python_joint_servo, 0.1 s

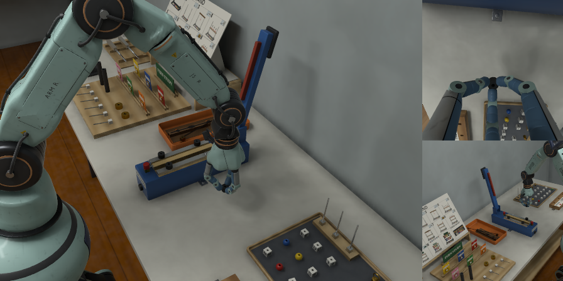R joints 16 24 111 4 36 7, 425 -121 102, 1 0 -100, 90 -44 1, 14, tips 0 -14 146, 14 8 146, -12 7 146. Torso joints 268. Base. Camera 13 -769 863, 39 68 -62, 87 -49 0
arm.servo_j([0.271, 0.423, 1.943, 0.075, 0.631, 0.124])
arm.gripper.move(0.014)
arm.move_thumb(0.000, -0.014, 0.146)
arm.move_index(0.014, 0.008, 0.146)
arm.move_middle(-0.012, 0.007, 0.146)
torso.move(0.268)
base.move(0.000, 0.000, 0.000)

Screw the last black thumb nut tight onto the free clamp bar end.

arm.servo_j([0.238, 0.383, 1.944, 0.055, 0.667, -0.306])
arm.gripper.move(0.000)
arm.move_thumb(0.000, -0.005, 0.141)
arm.move_index(0.001, 0.001, 0.138)
arm.move_middle(0.001, 0.000, 0.139)
